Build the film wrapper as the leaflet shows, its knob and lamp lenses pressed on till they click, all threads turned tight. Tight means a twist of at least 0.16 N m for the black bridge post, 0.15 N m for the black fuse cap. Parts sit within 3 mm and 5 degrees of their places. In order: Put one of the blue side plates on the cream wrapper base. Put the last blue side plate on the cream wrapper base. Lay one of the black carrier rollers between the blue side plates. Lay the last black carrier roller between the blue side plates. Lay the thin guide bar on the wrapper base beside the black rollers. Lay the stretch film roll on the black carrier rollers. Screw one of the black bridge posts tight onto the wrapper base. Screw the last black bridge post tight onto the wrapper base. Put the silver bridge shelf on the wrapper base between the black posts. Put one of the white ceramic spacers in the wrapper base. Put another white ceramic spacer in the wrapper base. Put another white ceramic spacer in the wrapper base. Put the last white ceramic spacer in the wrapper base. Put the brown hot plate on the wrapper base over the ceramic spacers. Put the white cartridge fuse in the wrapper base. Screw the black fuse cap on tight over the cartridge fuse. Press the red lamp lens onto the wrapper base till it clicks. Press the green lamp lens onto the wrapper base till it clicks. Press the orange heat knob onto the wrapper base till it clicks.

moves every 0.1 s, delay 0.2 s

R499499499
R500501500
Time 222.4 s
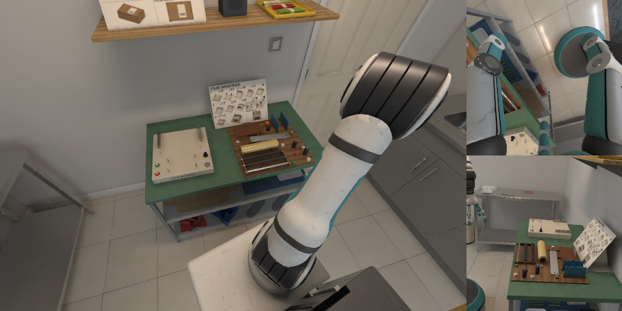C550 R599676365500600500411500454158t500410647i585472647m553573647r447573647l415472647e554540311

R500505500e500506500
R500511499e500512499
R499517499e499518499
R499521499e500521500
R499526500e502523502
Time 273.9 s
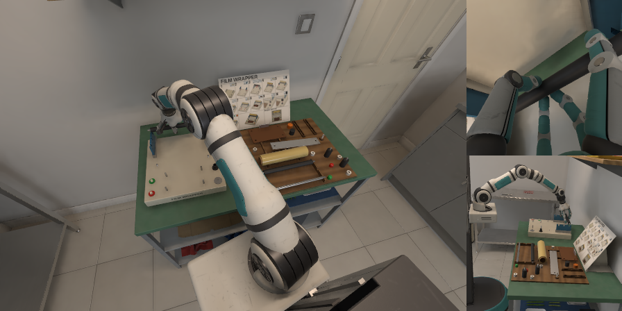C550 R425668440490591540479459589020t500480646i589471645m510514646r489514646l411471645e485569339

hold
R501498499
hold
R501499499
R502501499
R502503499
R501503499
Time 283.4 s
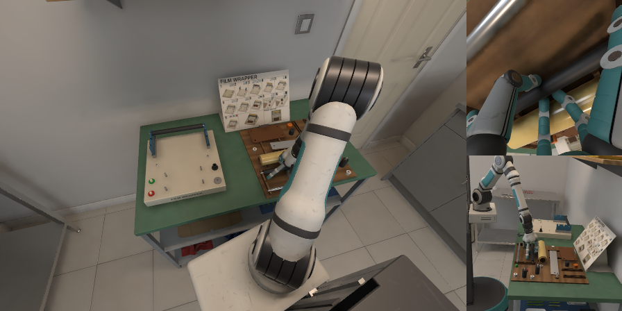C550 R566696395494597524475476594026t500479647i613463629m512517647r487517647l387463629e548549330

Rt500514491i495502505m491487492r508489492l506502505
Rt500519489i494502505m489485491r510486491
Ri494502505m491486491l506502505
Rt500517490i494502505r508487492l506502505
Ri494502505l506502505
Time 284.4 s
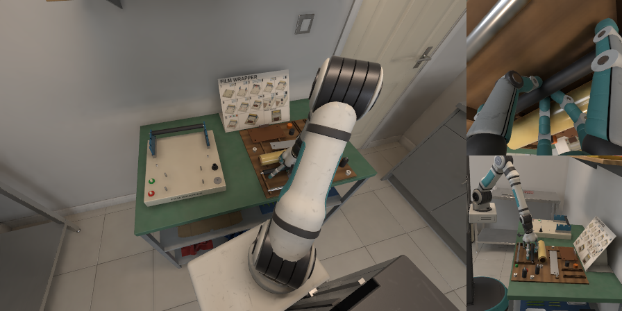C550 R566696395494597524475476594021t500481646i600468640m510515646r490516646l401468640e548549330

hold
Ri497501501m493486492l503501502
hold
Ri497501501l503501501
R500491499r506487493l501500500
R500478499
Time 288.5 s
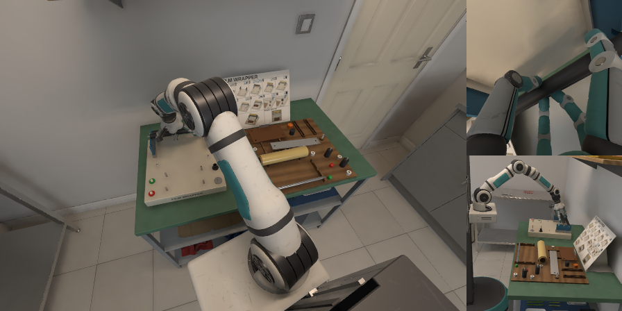C550 R428668428491592539479460589021t500481646i590471645m511514646r489515645l411471645e487561333

hold
R502499500
R503499500
hold
R502498500
hold
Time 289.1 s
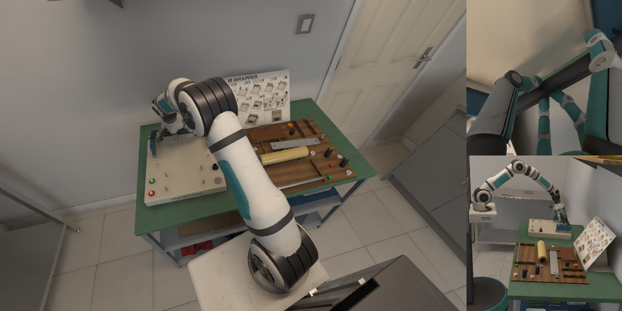C550 R428668429491591539479460589021t500481646i590471645m511514646r489515645l411471645e487561333

Rm496485492r504486493
hold
R501500500
R501502500
R501503499
R502503499
R502503499
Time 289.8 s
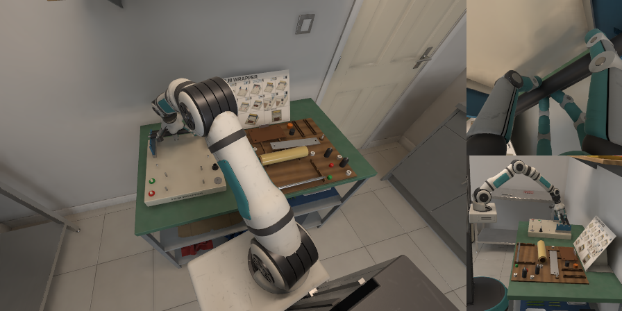C550 R428669429491591539479460589021t500481646i590471645m511514646r489515646l411471645e487561333

R502503499
R501503499
R501503500
R501502500
R502502499
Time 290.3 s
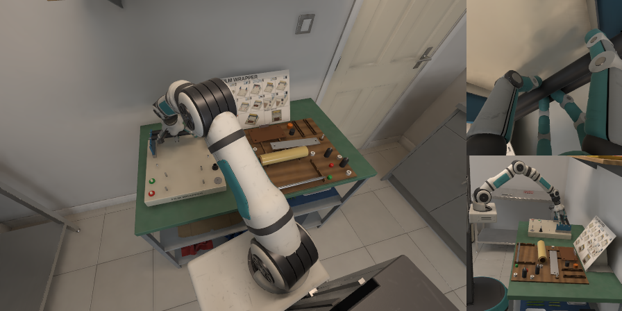C550 R428672429491591539479460589021t500481646i590471645m511514646r489515646l411471645e487562334

R502503499
R501503499
hold
hold
hold
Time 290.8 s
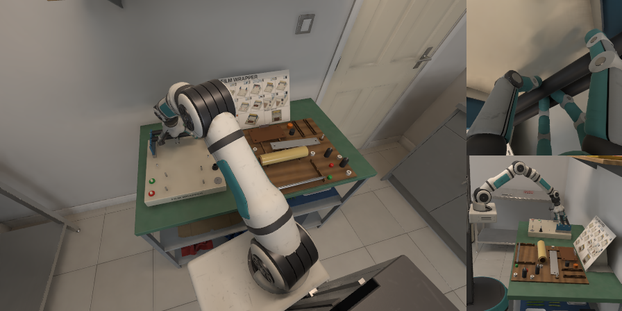C550 R428674429491591539479459589021t500481646i590471645m511514646r489515646l411471645e486563335

Rt500510495m498492497r502493497
Rt500499500m500499500r500499500
Rm501500500r500501500
Rm501500500r499500500
Rt500500499m501501499r499501499
Rt500499499
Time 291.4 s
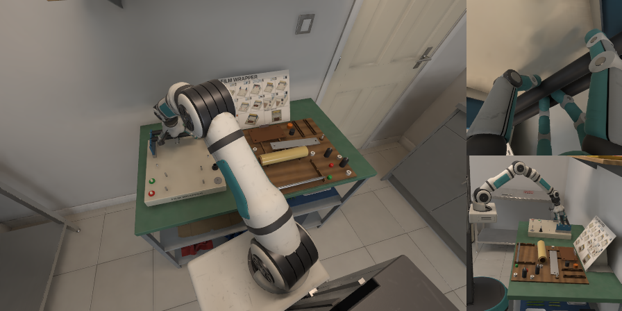C550 R428674429491591539479459589024t500478646i590471645m512516647r489516646l411471645e486563335

Rt500498500m502502500r498502500
Rt500498500m502502500
Rt500499500m502501500
Ri508497496m501501500r499501500l492498496
Ri511496494l489497494
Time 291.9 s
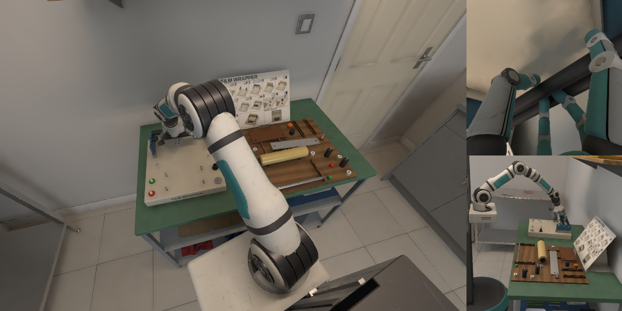C550 R428674429491591539479460589029t500477646i590471645m513518646r487518646l411471645e486563335

Ri513496492r499501500l488496493
Rt500499501i512496492m500501501l488496492
Ri510497492l489497492
R502497499i508497493l491497493
R504488494i506498495l493498494
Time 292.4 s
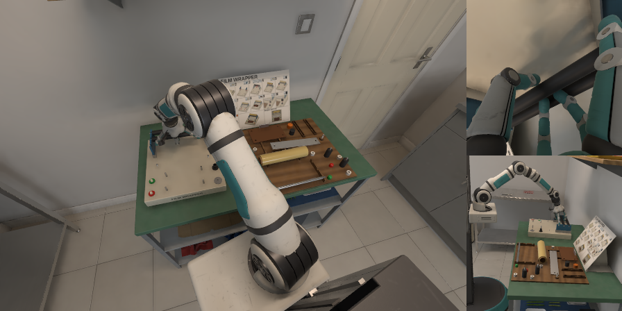C550 R428674429491591539479460589032t500476646i605466636m514519647r486519646l396466636e486563335

R507479487t500502500m499498500r500500501
R517479478499500500500m499499500r501499501
R527487471498500499500t500505498i499500501m497495498r502497499l500500501
R536494468497500499500t500501500i500500499m499498500r501499500l499500499
R541498469496500499500t500501499m499498499r501498499
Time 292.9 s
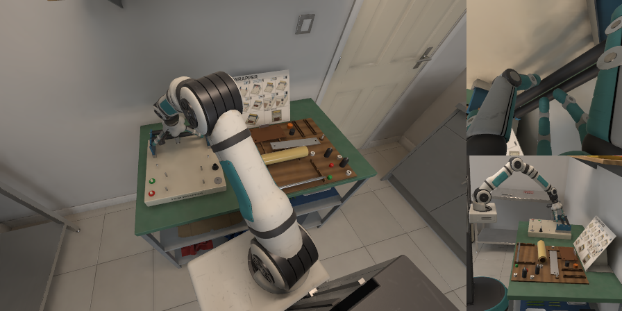C550 R433667422491592539479460589030t500477647i613463629m513518647r486519647l388464630e489556330

R546499473495500499500t500506497i499501501m496495497r504495497l503501502
R548499478495499499500t500500501i502499498m500501500r500499500l499500500
R550499482496500499500t500501500i503499497m499499500r501499500l500499500
R551499484496500499500t500504498i501500499m497496498r503496498l502500502
R551499484496500498500t500499501i503499497m501502501r500501501l499500500
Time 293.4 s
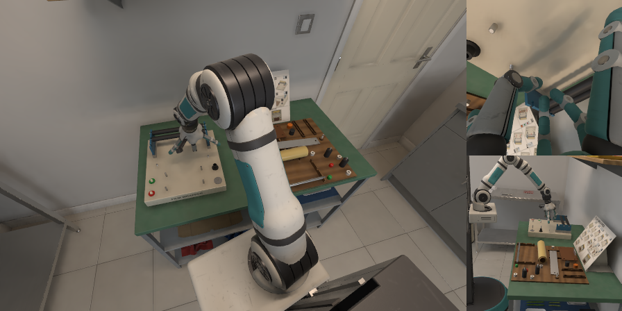C550 R455667408492594532477467592021t500481645i610464632m511515645r489515645l388464630e501544321

R551499484496500498500l499500499
R551499484496500499500r498503502
R552499485496500499500l499500499
R551499485496500499500i504499496l498499498
R551499485496500499500
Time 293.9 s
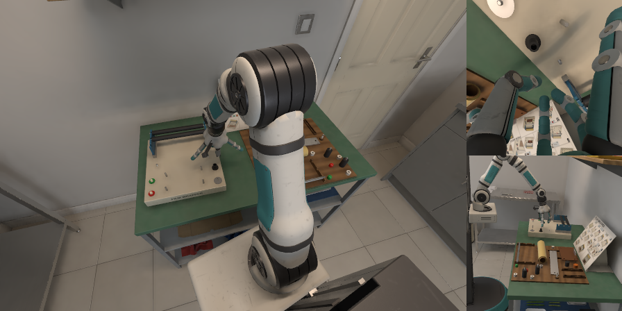C550 R482667399493596526477473593024t500480646i610464632m511516646r488516646l390464632e513538314

R551500484496500498500l497499497
R551500484496500498500
R551499485496500498500
R551499484496500499500
R551499484496500499500
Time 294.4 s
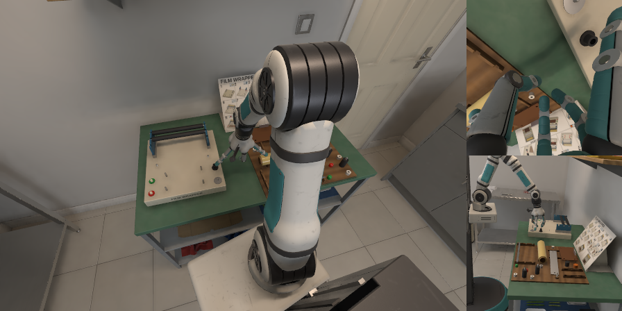C550 R509667391495598519476480595024t500480647i610464632m512517646r488516646l389464631e522534308

R551499484496500498500
R550499485496500498500
R550500485496500498500
R551502484496500498500
R550505484496499498500
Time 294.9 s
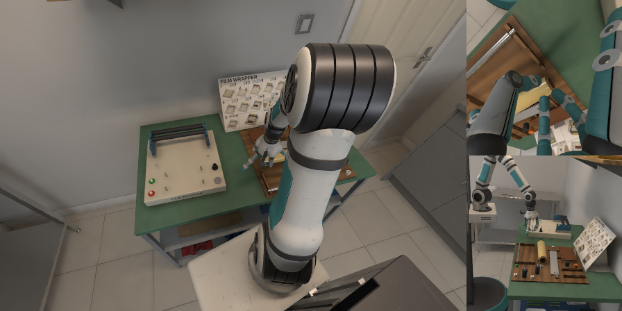C550 R535667383497599512475487596024t500480647i610464632m512517646r488516646l389464631e529533304

R548512485495499498500
R546519486495500498500
R542526487496500498500
R536530488496500498500
R527528491
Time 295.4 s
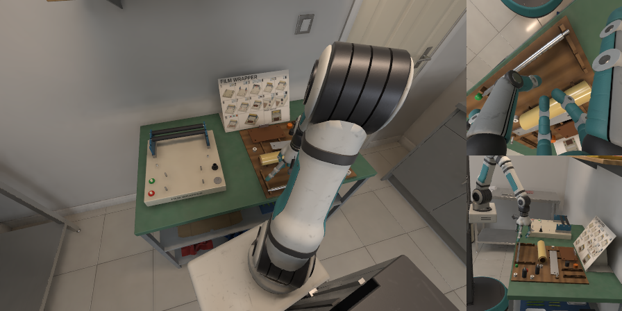C550 R561673375498600504474495597024t500480647i610464632m512517646r488516646l389464631e537535307

R518523493498500499500
R509513496
hold
hold
hold
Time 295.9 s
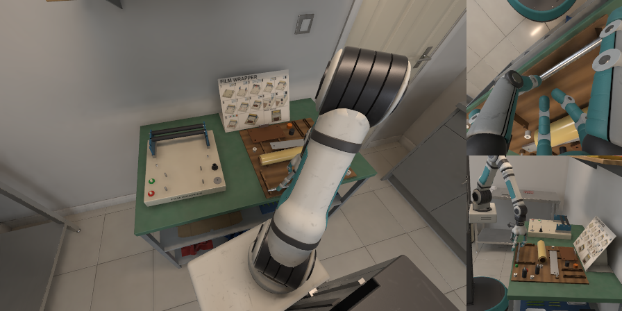C550 R571685371499600500474500597024t500480647i610464631m512517646r488516646l389464631e545540316

hold
hold
R499500499
hold
hold
hold
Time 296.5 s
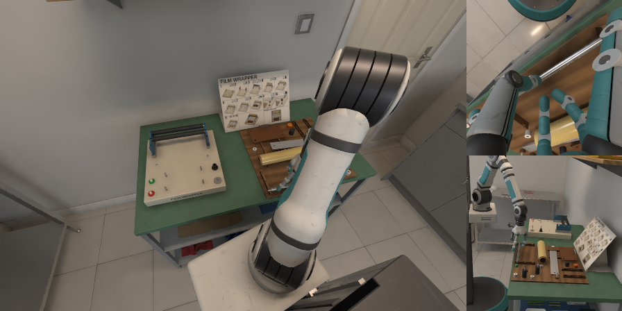C550 R571685371500600500474500597024t500480647i610464631m512517646r488516646l389464631e545540317

R504506500
R508512501
R508517502
R505518501
R501518500
R500515499
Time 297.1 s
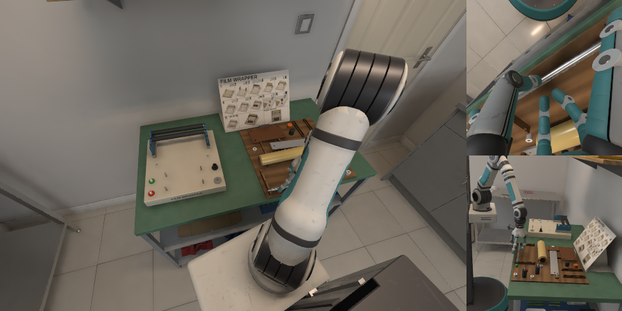C550 R574689372500600500474500597024t500480647i610464631m512517646r488516646l389464631e548542320

R500509499500500499500
hold
hold
Rt500502500i502499498m500499500r501499500l498499498
Rt500505500m498496500r503496500
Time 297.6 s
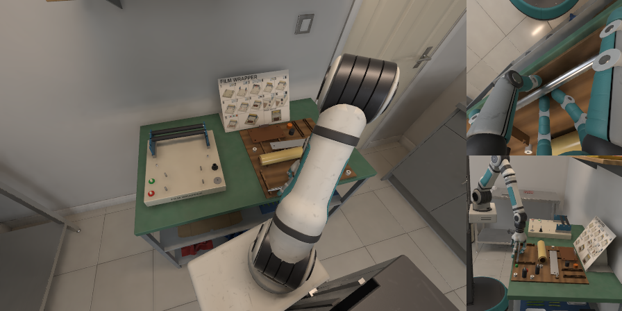C550 R574696372500600500474500597024t500480647i610464631m512517646r488516646l389464631e550546325

Rt500505500
Rt500505500m497496500r503496500
Rt500505500m497496500r503496500
Rt500502500m497496500r500499500
Rt500504497m498497498r502496498
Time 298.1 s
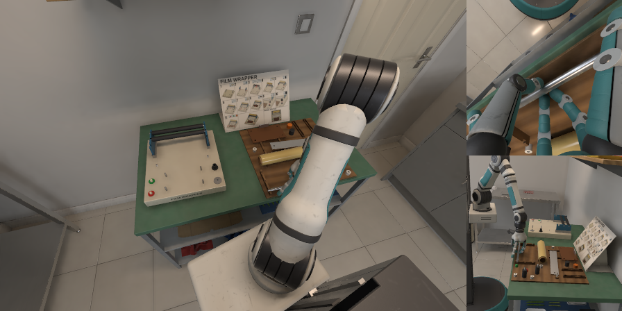C550 R574696372500600500474500597015t500485647i611464631m510513647r491513647l388463630e550546325

Rt500512493i499500500m495492494r506491494l502501502
Rt500518488i496501503m491487490r509486490l505502505
Rt500519488i494502505m491487490r510486490l508503507
Rt500519488i495502504m492486491r509486490l508502506
Ri497501502l506502505
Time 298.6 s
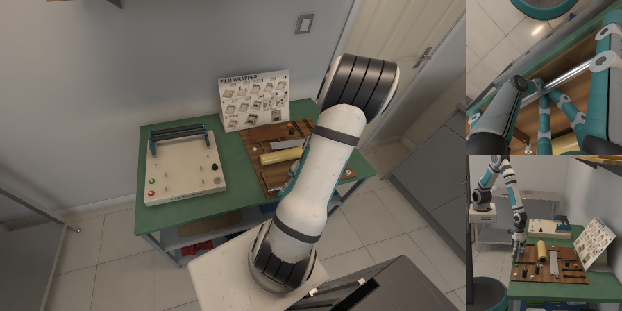C550 R574696372500600500474500597011t500487646i605465636m507512646r493512646l391465633e550546325

Ri499501501l506502504
Rl506502504
hold
R499497500i500500499l504501503
R499485500m493486491r507485491l504501502
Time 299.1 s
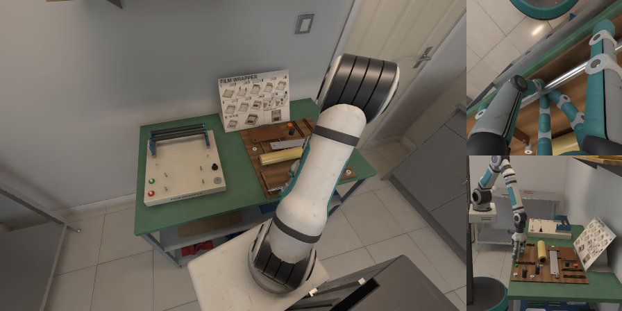C550 R574696372500600500474500597010t500487646i600468640m507511646r493512646l401468640e550546325

R500472499i499500500r507485490l502501501
R500461498501500500500i494502503l499500499
R499455499501500501500i493502504l501501501
R495450501502500501500
R488451503503500501500i495502503
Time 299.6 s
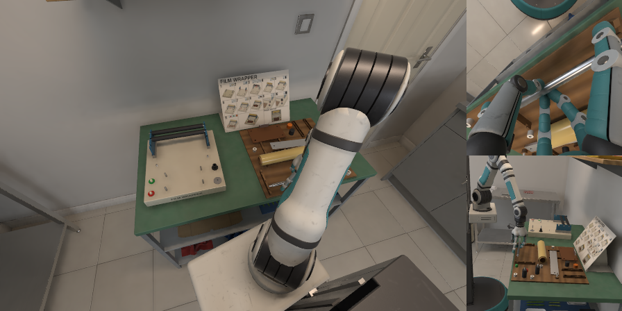C550 R574683372500600501474499597010t500487646i596469642m507511646r493511646l404469642e546541318

R472464508504500501500m494485491l500500499
R457480513504501501500
R449492516503501501500l500500499
R448497518503500501500i499500500r506485491l504501502
R447500517503500501500
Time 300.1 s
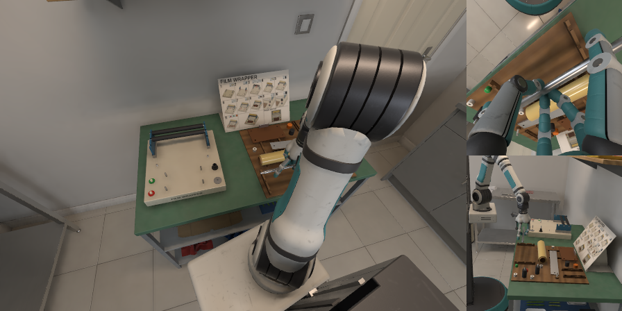C550 R560665376499600507475493597010t500487646i590471645m508511646r493511646l406470643e536533303

R447500517503500502500
R447500517503500502500
R447500517504500502500
R447500517504500501500
R447499517504500501500
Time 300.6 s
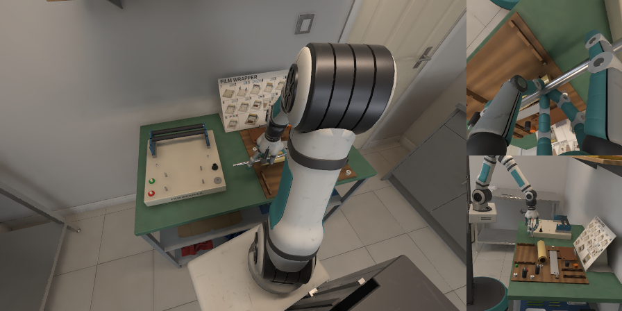C550 R532665386498599512475488596010t500487646i589471645m507511646r493511646l410471645e529533304

R447499517503500502500
R447499517503501502500
R448500517504501502500
R448500517504500502500
R448499517504500502500
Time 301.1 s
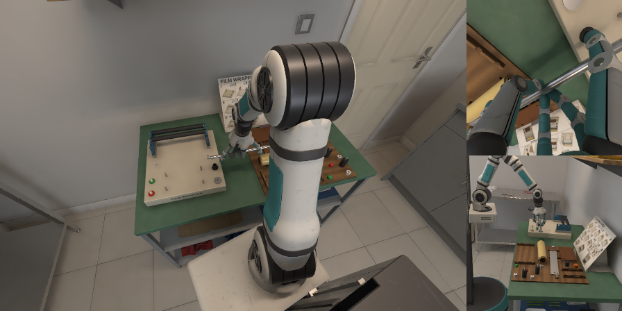C550 R503665395497598518476482595010t500487646i589471645m507511646r493511646l410471645e522535309

R447499517503500501500m495485491r505484491l501500500
R447499517503500501500
R448499517504500502500
R449499517504500502500
R448499517503500501500
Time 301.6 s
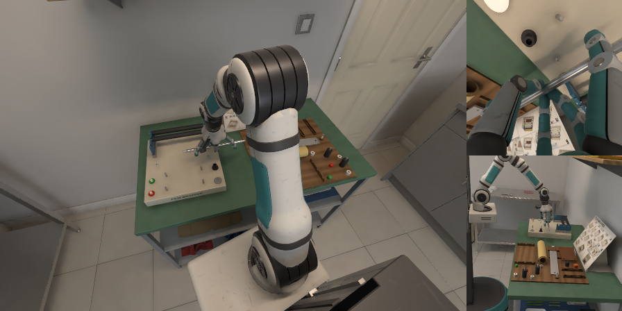C550 R475665404495597524477476594010t500487646i589471645m508511646r493511646l411471645e511539317

R448499517503500501500
R448499516504500502500
R450498516504500502500
R453499515503500501500
R464504512503500501500
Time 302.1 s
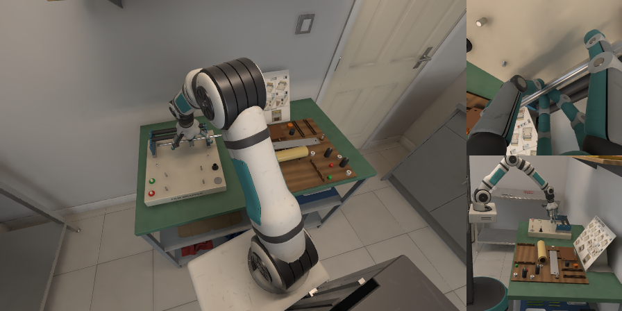C550 R447666413494595530478470593010t500487646i589471645m508511646r493511646l411471645e499547324

R476509507
R490506503502500501500
Rm496485491
R502498499
R502498499500500501500
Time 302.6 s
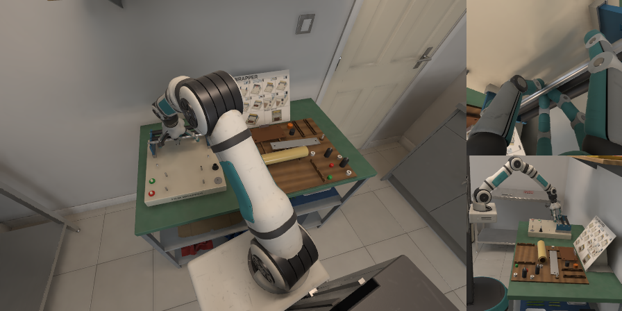C550 R432669418493594533478466592010t500487646i589471645m508511646r493511646l411471645e490556329

R501499500
hold
hold
R502500499
R503502499
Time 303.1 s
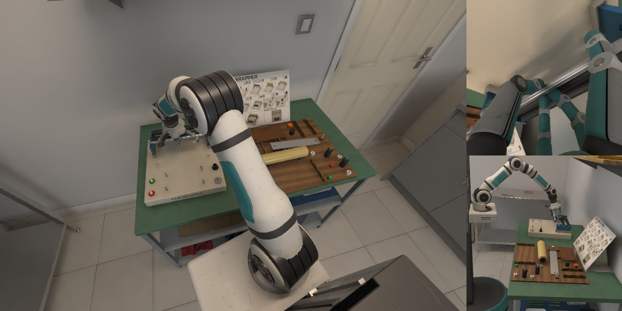C550 R432669418493594533479466592010t500487646i589471645m508510646r493511646l411471645e490555329

R502503500m497485492r504484491
R501503500
R501503500
R502503499
R502503499
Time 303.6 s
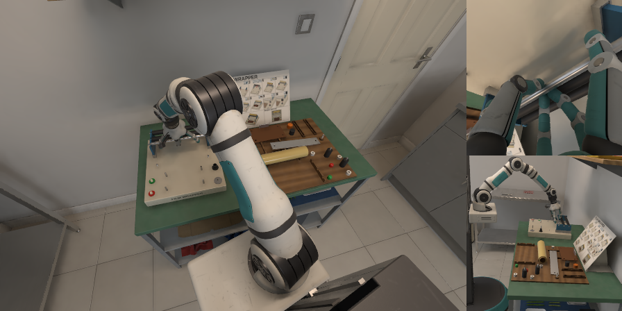C550 R432671418493594533479466592010t500487646i589471645m508510646r493511646l411471645e489556329

R501503499
R501503500
R501503500
R502503500
R502503500
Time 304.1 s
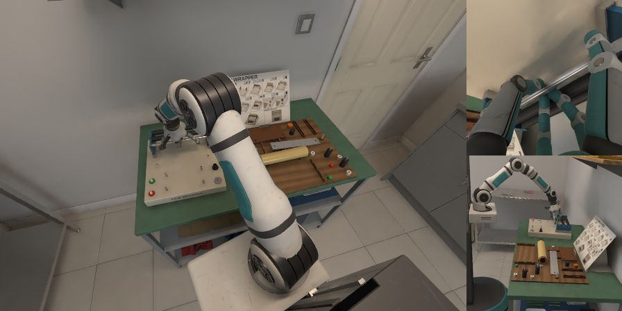C550 R432673418493594533479466592010t500486647i589471645m508510646r493510646l411471645e489557330

hold
hold
Rt500510494m498492496r502492496
R501500499t500499500m500499500r500499500
Rm500501500r500501500
Rm501501500r499501500
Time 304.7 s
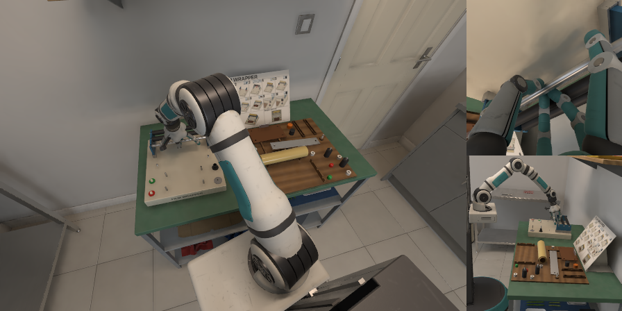C550 R432674419493594533479466592010t500486647i589471645m508510646r493510646l411471645e488558331

Rt500500499
Rt500499500m501501500r499501500
Rt500496500m503503500r497503500
Rt500496500m504503500r496503500
hold
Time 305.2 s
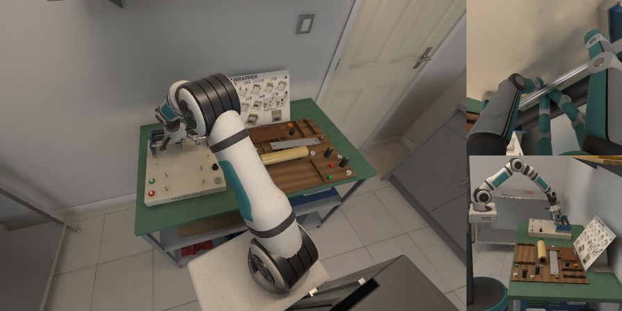C550 R432674418493594533479466592015t500484647i589471645m509512646r492513646l411471645e488558331

Ri509497495m501501500r499501500l491497495
Ri515495491m500501500r500501500l487496492
Ri516495490l487496492
Ri514495490l488496492
Ri509497493l491497494
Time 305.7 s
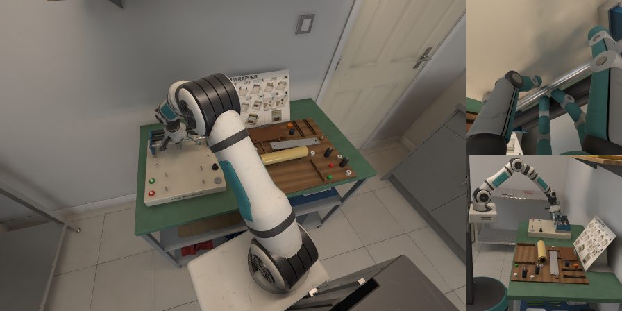C550 R432674418493594533479466592023t500480647i596469641m512515646r489515646l404469641e488558331

Ri507498494l493498495
Rl494498495
hold
Ri501499499l497499497
hold
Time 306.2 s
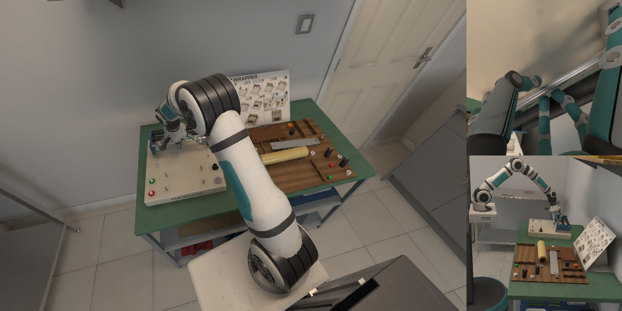C550 R432674418493594533479466592023t500480647i611464630m512516646r489516646l390464632e488558331

R502498500
hold
R502499499
hold
hold
R504487496
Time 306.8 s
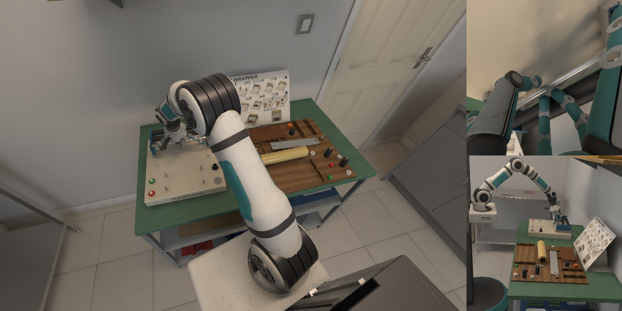C550 R433674418493594533479466592023t500480647i613463629m512516646r489516646l387463629e488558331

R510477492t500498500m501502501r498502501
R526478491499500500500t500495500m503505501r496505501
R541488494498500500500t500492500m505507500r495507500
R551494497497500499500t500490500m506509500r494509500
R555498498497500499500t500489500m507510500r493509500
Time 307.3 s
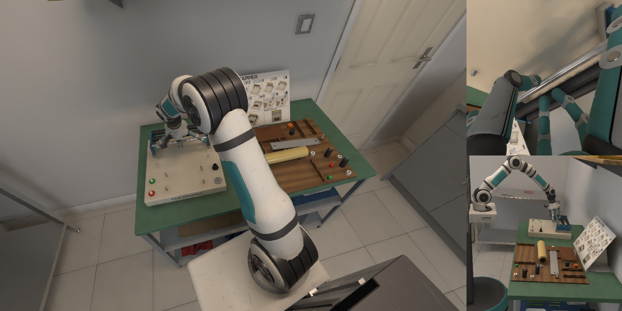C550 R438668416493594533479466592027t500478647i613463629m513517647r487518647l387463629e493552327

R556499498496500499500t500489500m507510500r493510500
R556499498496500499500t500489500m507510500r493510500
R555499498497499499500t500489500m507510500r493510500
R555499497497499499500t500492500
R555499497497500499500t500495500r497504500
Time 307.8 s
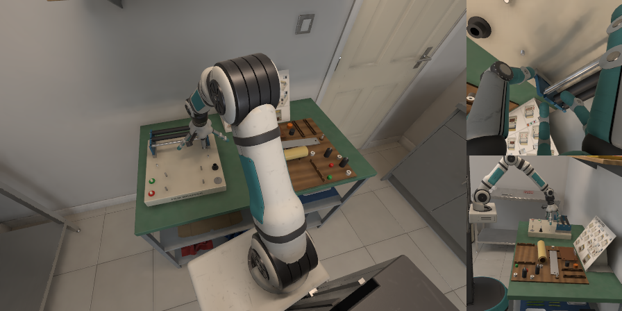C550 R465667415494596527478472593060t500461647i613463629m522531646r478531647l387463629e505545324

R555499498497500499500
R555499498497500499500m501501500r499501500
R556499498497500499500
R555501497497500499500
R555502498497500499500
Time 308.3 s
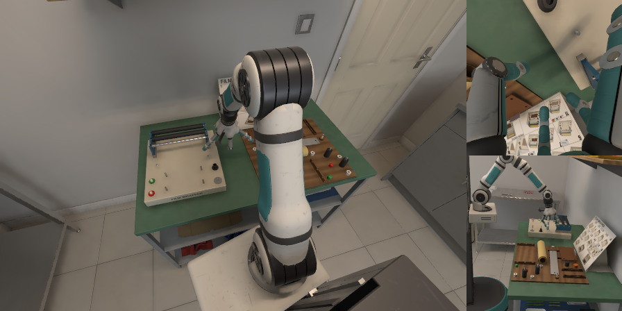C550 R494667414494597522476477594077t500453647i613463629m527538647r473538647l387463629e517542323

R555504498497500498500
R555506497497500498500
R554508497497499499500
R553510497497499499500
R553512498497500499500
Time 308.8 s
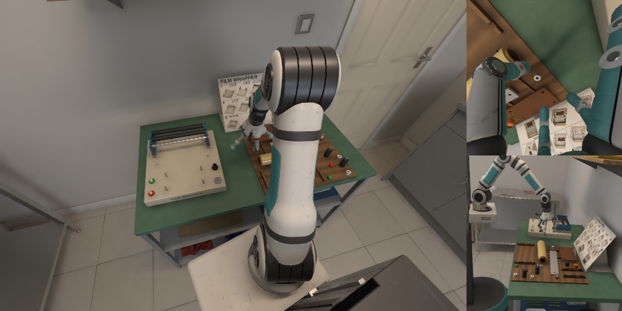C550 R523669412496598517476483595078t500453647i613463629m528538647r472538647l387463629e527542324

R552514498497500499500
R551516497497500499500
R548516497497500498500
R539513498
R528510498499500499500
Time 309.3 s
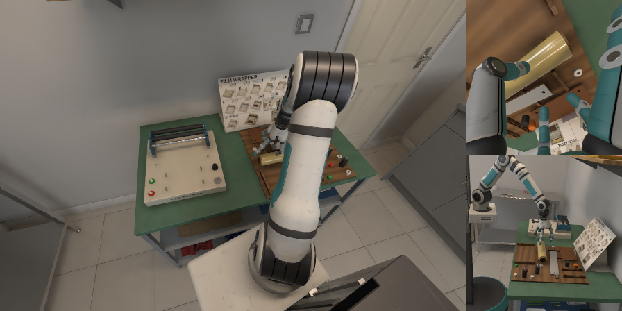C550 R551676411496599511474488596078t500453647i613463629m528538647r472538647l387463629e538546330

R515505498
hold
hold
hold
hold
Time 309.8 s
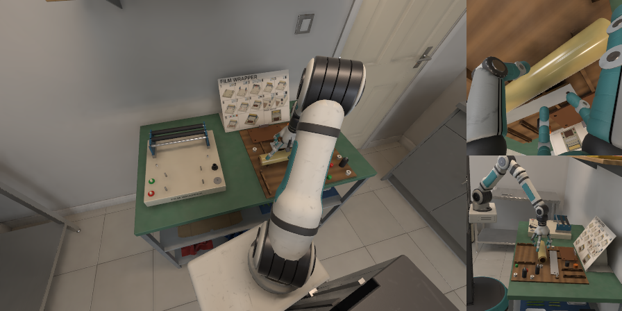C550 R564681411497600509474491596078t500453647i613463629m528538647r472538647l387463629e543550333

hold
R499499499
hold
R499499498
hold
hold
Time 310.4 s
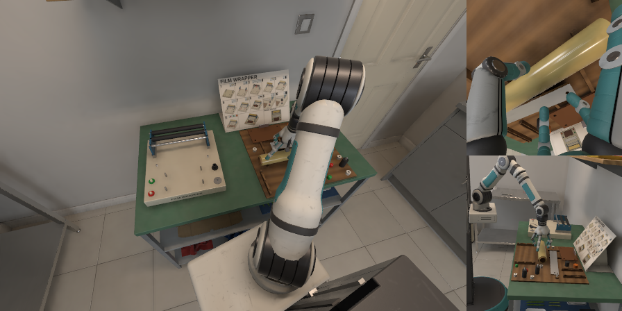C550 R564681411498600509474491596078t500453647i613463629m528538647r472538647l387463629e543550333

R499507500
R499516501
R499520501
R500519501
R500518501
R500516501500500500500
